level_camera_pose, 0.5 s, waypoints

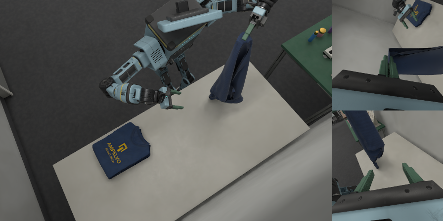R 13 1179 511, 81 58 10, 12 0 -99, 80. L 306 858 669, -51 43 -75, 24 90 36, 3. Base. Camera 1623, -5 93 36, 100 5 0
R503795378581558510512500401080 L577714417449543425524590536003 B500500500

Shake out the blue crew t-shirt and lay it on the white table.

L577714417449543425524590536000
